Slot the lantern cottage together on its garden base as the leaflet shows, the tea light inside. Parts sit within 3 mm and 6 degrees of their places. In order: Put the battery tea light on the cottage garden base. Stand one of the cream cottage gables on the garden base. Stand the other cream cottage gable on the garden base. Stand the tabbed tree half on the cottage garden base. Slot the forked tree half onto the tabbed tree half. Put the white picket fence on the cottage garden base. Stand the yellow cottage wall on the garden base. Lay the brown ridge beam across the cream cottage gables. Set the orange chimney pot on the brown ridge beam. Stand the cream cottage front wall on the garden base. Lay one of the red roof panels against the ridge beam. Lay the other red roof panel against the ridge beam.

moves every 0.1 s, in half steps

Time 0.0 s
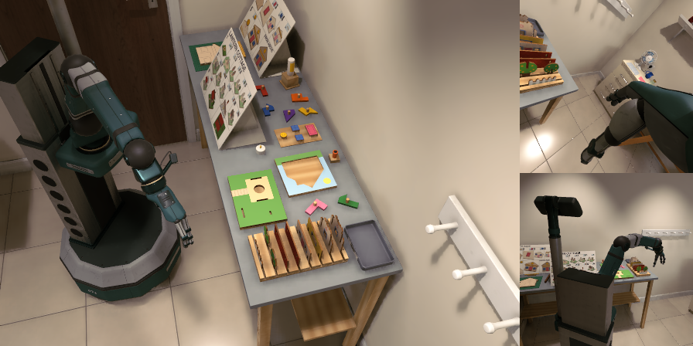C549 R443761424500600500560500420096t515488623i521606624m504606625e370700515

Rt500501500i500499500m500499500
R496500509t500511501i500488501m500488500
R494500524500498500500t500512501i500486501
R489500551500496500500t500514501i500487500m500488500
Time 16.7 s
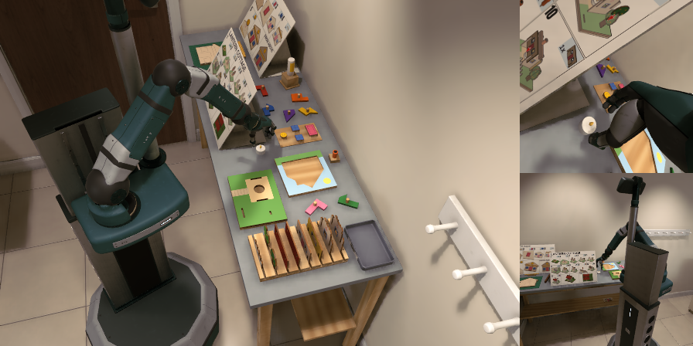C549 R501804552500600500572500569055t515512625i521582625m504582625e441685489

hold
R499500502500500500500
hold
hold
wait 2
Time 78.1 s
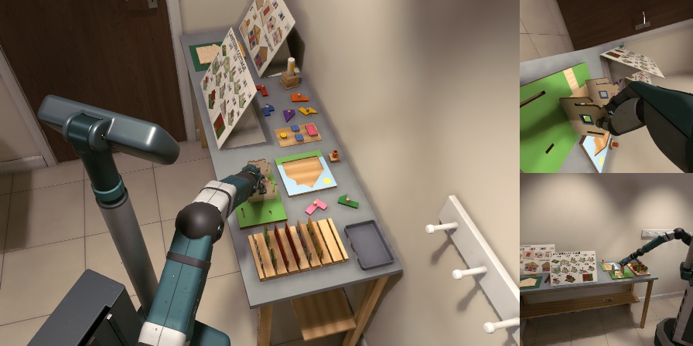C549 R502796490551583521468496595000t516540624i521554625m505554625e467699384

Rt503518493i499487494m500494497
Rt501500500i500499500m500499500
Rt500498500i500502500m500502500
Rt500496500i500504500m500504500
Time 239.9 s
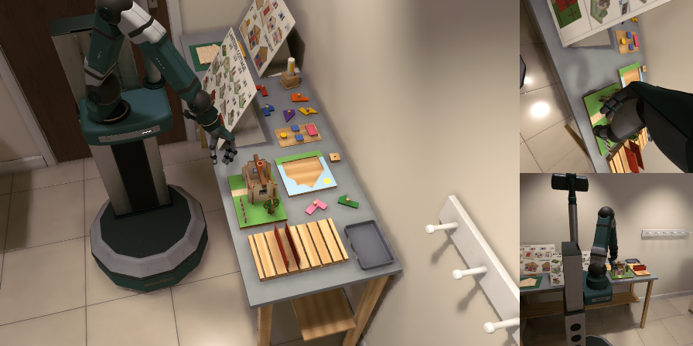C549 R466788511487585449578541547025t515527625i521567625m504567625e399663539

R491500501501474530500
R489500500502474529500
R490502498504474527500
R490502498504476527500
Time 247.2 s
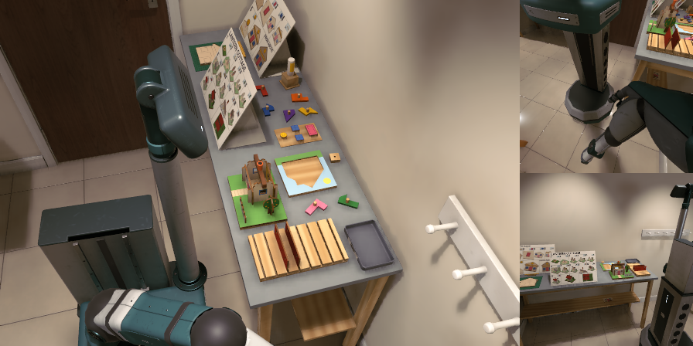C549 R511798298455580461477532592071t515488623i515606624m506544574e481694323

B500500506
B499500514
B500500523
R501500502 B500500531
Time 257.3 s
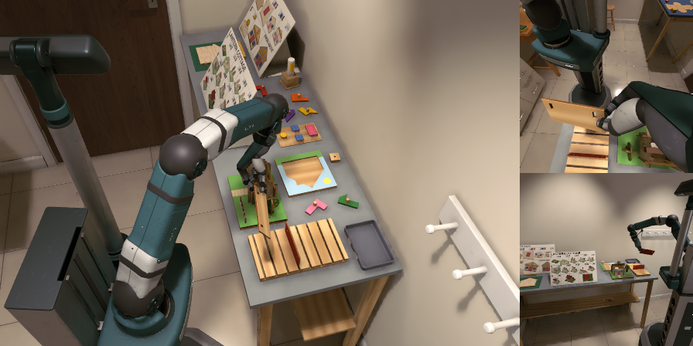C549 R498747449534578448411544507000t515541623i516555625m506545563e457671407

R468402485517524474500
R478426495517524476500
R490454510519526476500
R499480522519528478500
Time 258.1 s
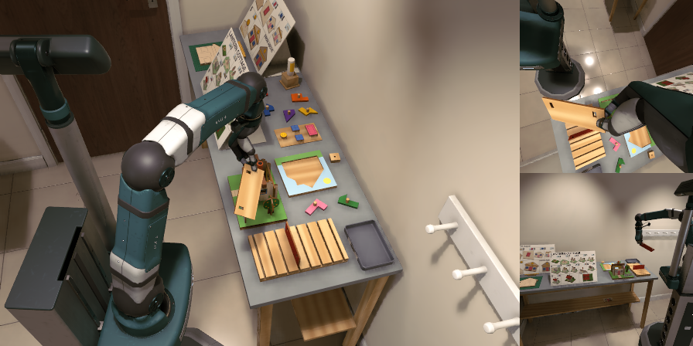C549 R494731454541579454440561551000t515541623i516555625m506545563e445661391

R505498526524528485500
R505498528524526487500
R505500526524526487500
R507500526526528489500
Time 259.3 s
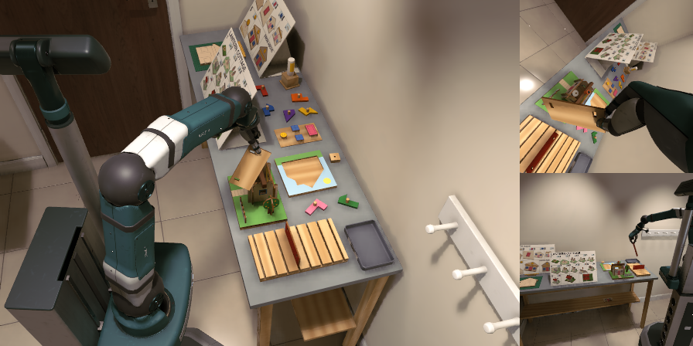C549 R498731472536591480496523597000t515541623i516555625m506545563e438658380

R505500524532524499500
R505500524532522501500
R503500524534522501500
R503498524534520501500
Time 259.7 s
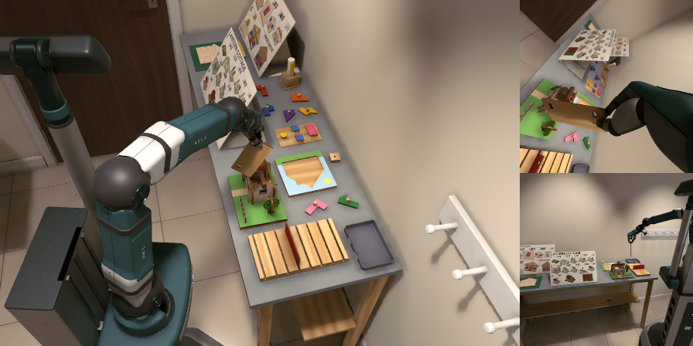C549 R499731477534594496513499599000t515541623i516555625m506545563e436658378

R505498522534520503500
R505500524536520503500
R505502524536518505500
R505502524536516505500
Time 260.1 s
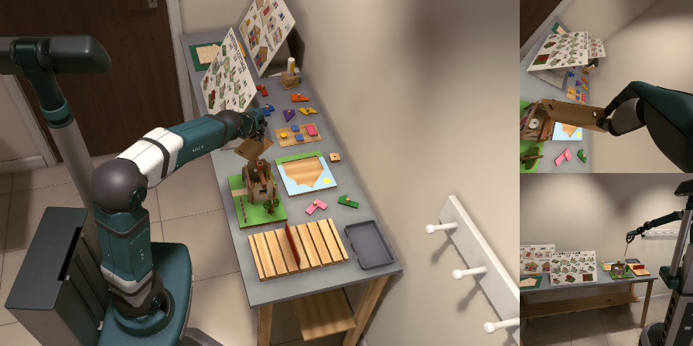C549 R500731483532594515527476593000t515541623i516555625m506545563e435657376

R505500524536516505500
R505502524536514507500
R505502522538514507500
R505502522538512507500
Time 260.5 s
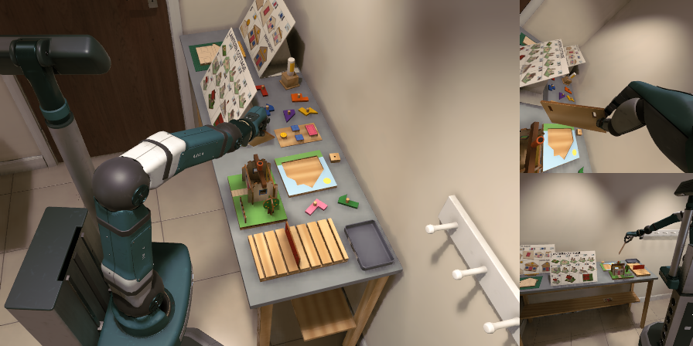C549 R501731489530589535539455580000t515541623i516555625m506545563e436658378

R505502524538510509500
R505504524538510509500
R507506526538508509500
R513520536534506509500
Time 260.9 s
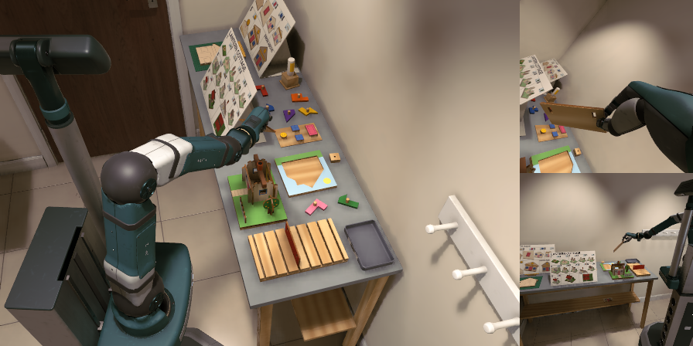C549 R503731495528578556547438563000t515541623i516555625m506545563e439659383

R523538551530504507500t503512496i502486495
R532560563520502505500
R536574567
R538578569
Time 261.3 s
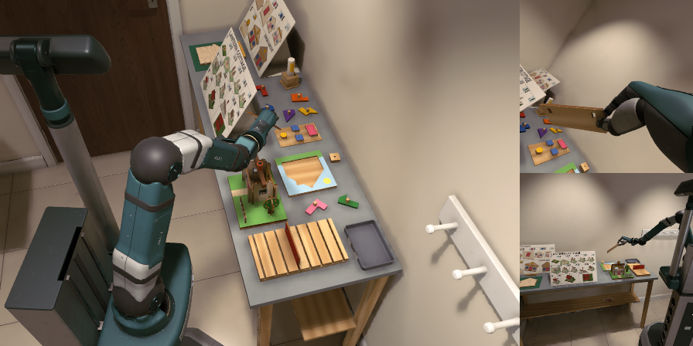C549 R508742507526570566551432553000t516540624i516555625m506545563e449665400

R538580569
R538578567
R536574563
R531560553500500498500
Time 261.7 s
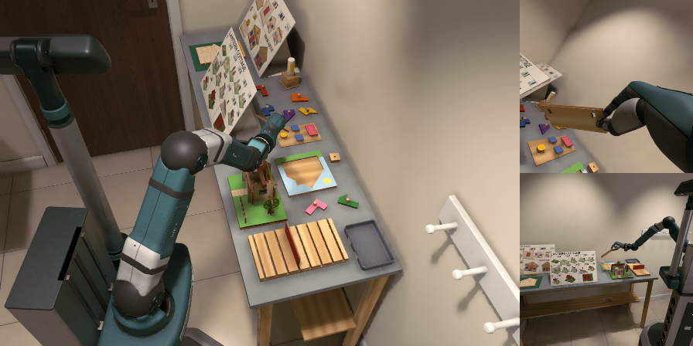C549 R516758521526570566551432553000t516540624i516555625m506545563e459678416

R525548541
R517530526
R512518516
R504508506
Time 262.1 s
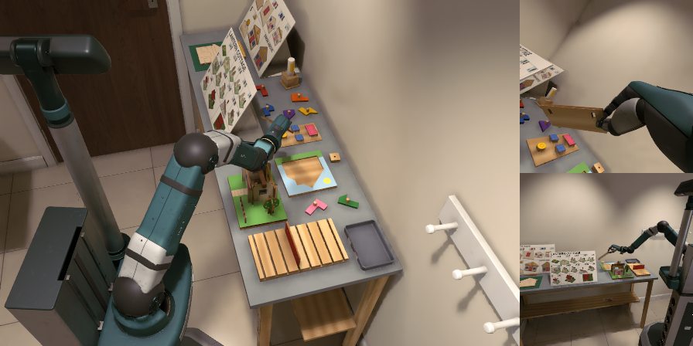C549 R520766528526570566550431553000t516540624i516555625m506545563e463686423

hold
hold
R500498500
Rt503514495
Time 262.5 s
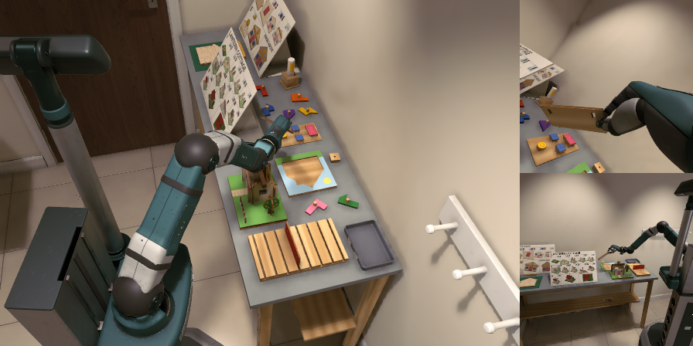C549 R520766528526570566550431553000t516540624i516555625m506545563e463687423

hold
hold
Rt502513495
hold
hold
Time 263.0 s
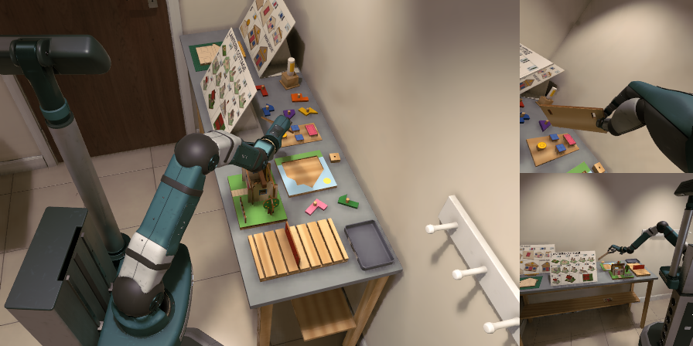C549 R520766528526570566550431553000t515540624i516555625m506545563e463687423

hold
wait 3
R502500498 B498500497
B493500485
B486500468
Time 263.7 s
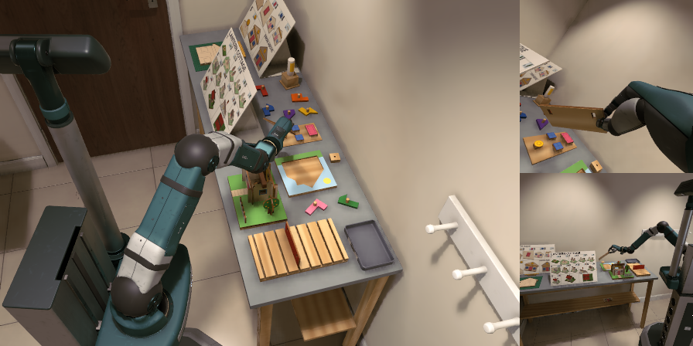C549 R523766525528570566552431551000t515540624i516555625m506545563e463687422

R500498498 B478501451
B473502439
R502498498 B469502431
B468502430
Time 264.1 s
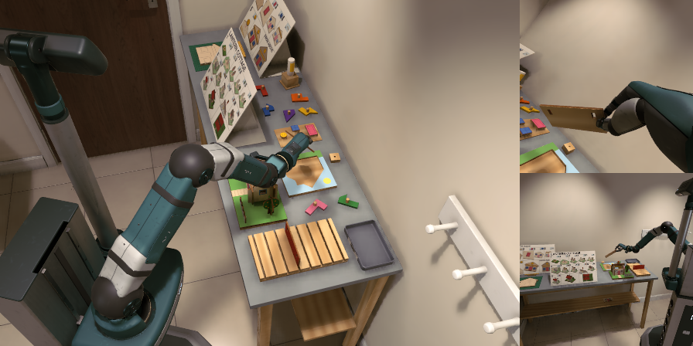C549 R538766505539570559560431541000t515540624i516555625m506545563e461687415

B468502431
B472502437
B477501448
R500500500 B483501463
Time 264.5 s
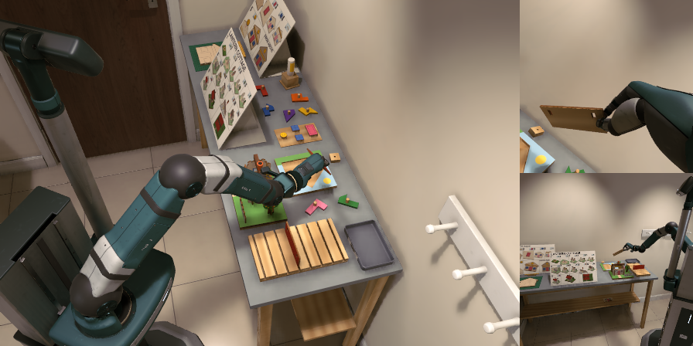C549 R549766483549570552566431531000t515540624i516555625m506545563e457687407

B491500481
R498500501
R501500502
hold
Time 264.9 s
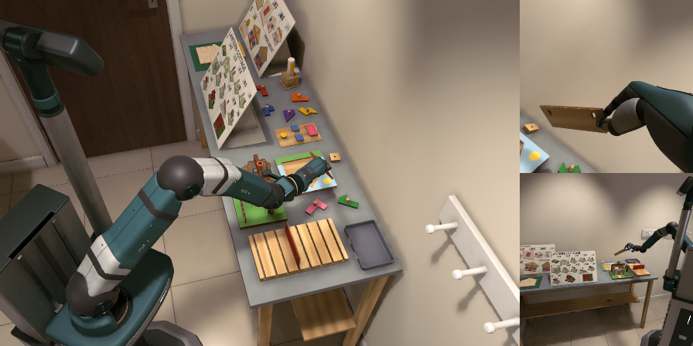C549 R549766481550570551567431529000t515540624i516555625m506545563e456687406

hold
hold
R499500498
hold
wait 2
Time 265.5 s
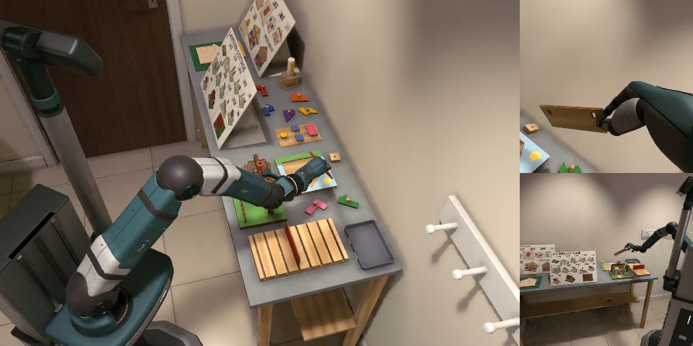C549 R549766481550570551567431529000t515540624i516555625m506545563e456687406

R490506502506500498500
R476514505511498496500
R458528508518496495500
R444536511526494494500
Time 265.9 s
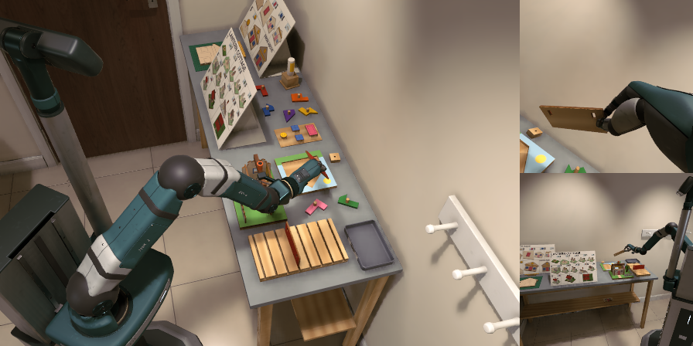C549 R545768482551565556565428525000t515540624i516555625m506545563e456688408

R435544514531492492500
R429548517533490491500
R427550517536490493500
R425550518536488493500
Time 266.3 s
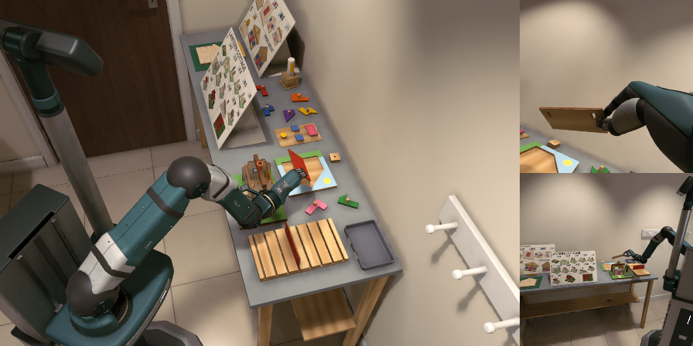C549 R531777485550548573559420511000t515540624i516555625m506545563e459698415

R427550517534486493500
R432550513529488493500
R445548506519490495500
R458544503510494498500
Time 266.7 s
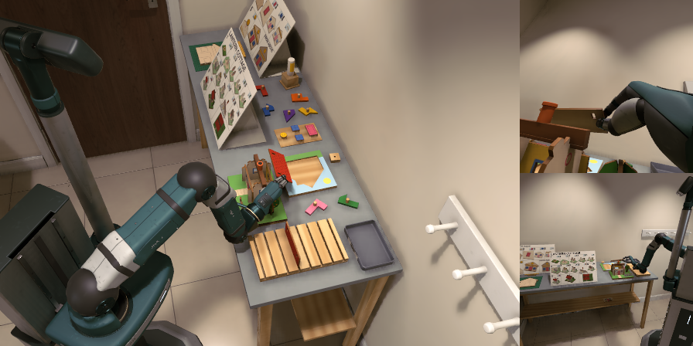C549 R517787488545530584555417500000t515540624i516555625m506545563e461712423

R474534499504496499500
R484522498
R491510499
hold
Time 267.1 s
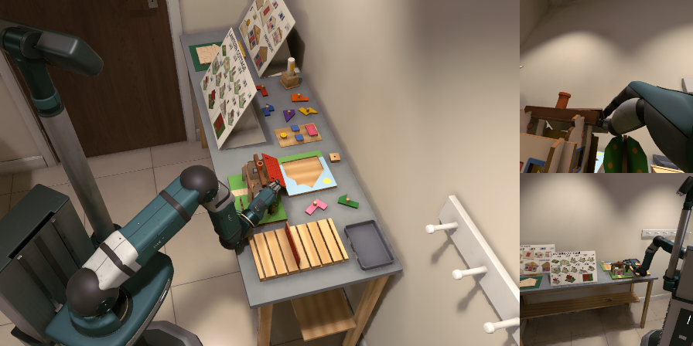C549 R513792488544529585555416500000t515540624i516555625m506545563e461716425

hold
hold
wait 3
R504492500
R509486501
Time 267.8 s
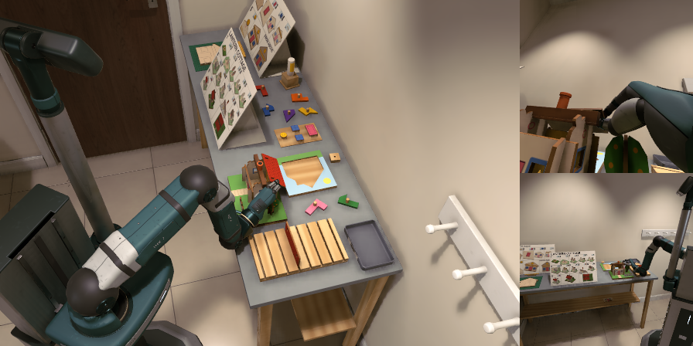C549 R513791488544529585555416500000t515540624i516555625m506545563e461716425

R511484502
R509488501
R504492500500500500500
hold
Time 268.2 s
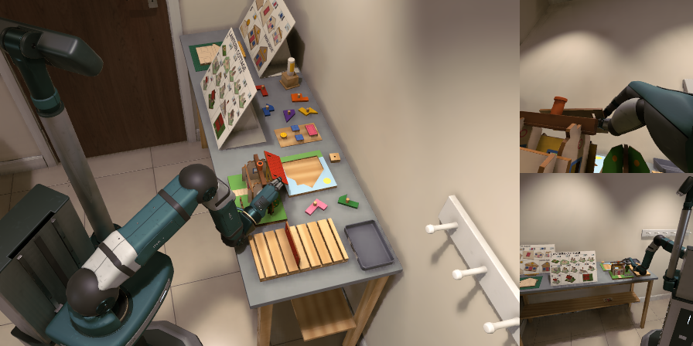C549 R515789488544529585555416500000t515540624i516555625m506545563e461714424

hold
hold
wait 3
R497506499503500501500
R495510498505498502500
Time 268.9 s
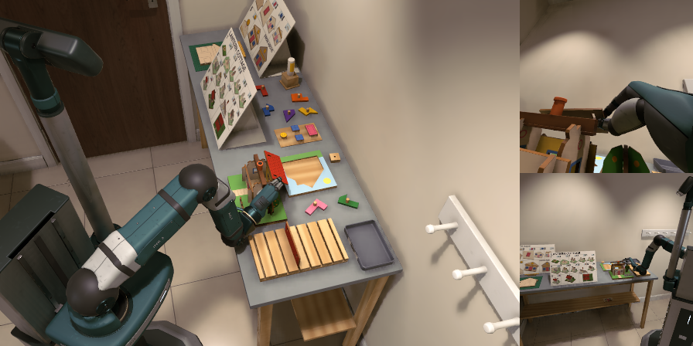C549 R515789488544528585555417499000t515540624i516555625m506545563e461715424

R493514498508496505500
R490516497510496505500
R492514497508498503500
R496508500505498502500
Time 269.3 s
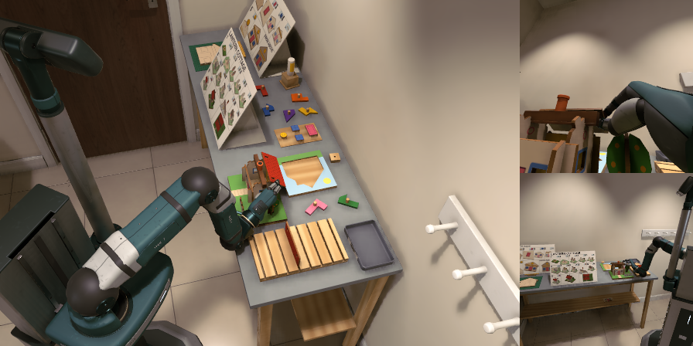C549 R513792488541524588558418496000t515540624i516555625m506545563e462718426

R497504499
hold
hold
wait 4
R500502500
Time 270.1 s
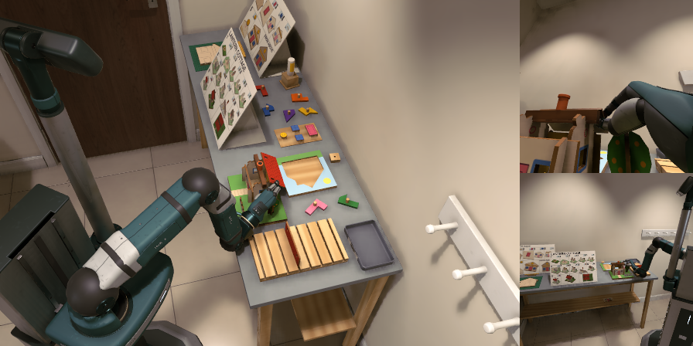C549 R513793488541524588558419495000t515540624i516555625m506545563e462719426

R497506499503498501500
hold
R497504499
R497504499
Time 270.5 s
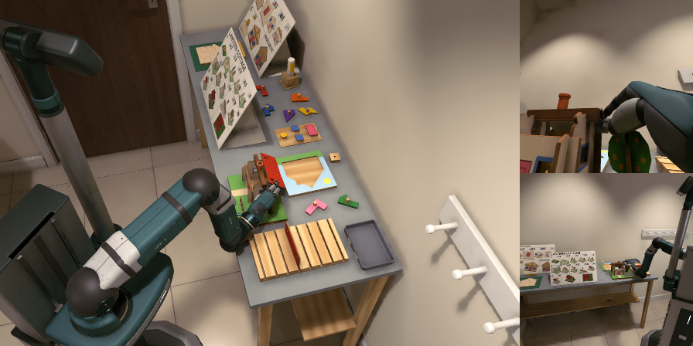C549 R512793488540523589559419494000t515540624i516555625m506545563e462720426

R497504499
hold
hold
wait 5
R497502499
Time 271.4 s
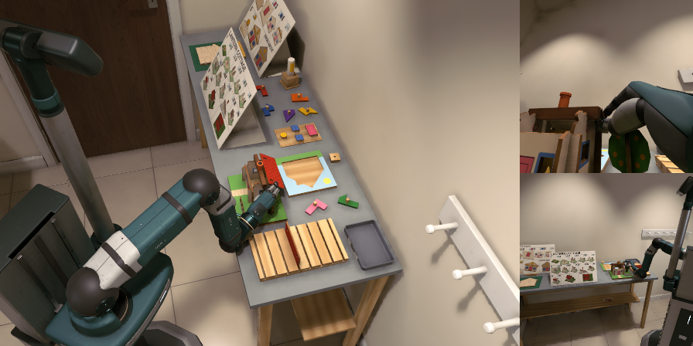C549 R512794488540523589559419495000t515540624i516555625m506545563e462721426

R496504500
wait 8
R499500498
hold
R499502498
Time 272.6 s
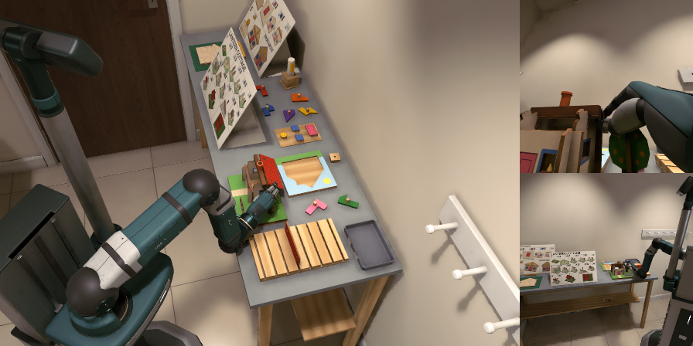C549 R511795488540523589559419495000t515540624i516555625m506545563e462721426

hold
hold
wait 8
Rt501507498i501493498
Rt499500500i500499500
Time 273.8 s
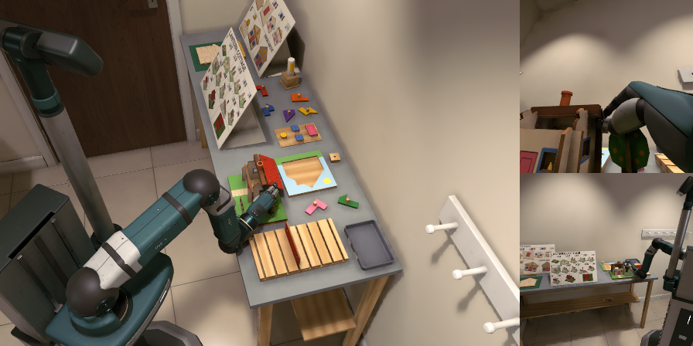C549 R511795488540523589559419495000t515540624i516555625m506545563e462721426

Rt500498500i500502500
Rt501496500i500504500
hold
hold
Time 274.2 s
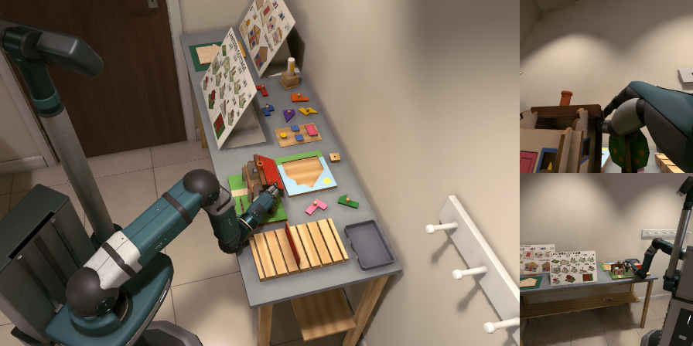C549 R511795488540523589559419495000t515537624i516559626m506545563e462721426

Rt500499500
hold
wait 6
R496498495
R491492487
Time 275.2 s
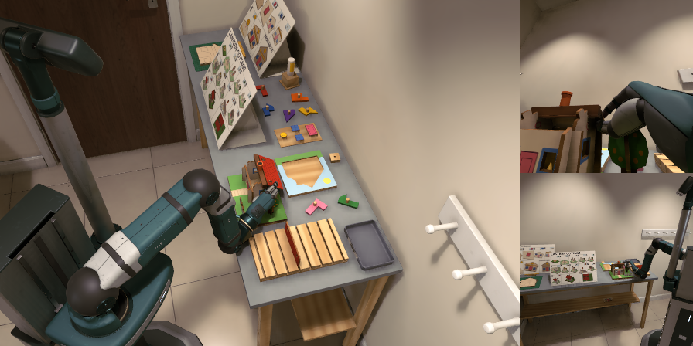C549 R511795487540523589559419495001t516536624i516560626m506545563e462721426

R488488479
R485486473500502500500
R485480467
R484466465503502501500t500498500m500500503
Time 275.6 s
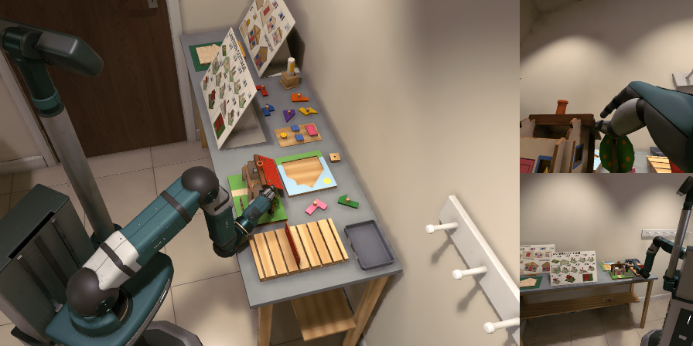C549 R508791481541523588559419494002t515536624i516560626m506545563e462717425

R487462471m500499506
R490472480i500501499m500499504
R496484489m500499506
R500492496500500500500t500499500m500499505
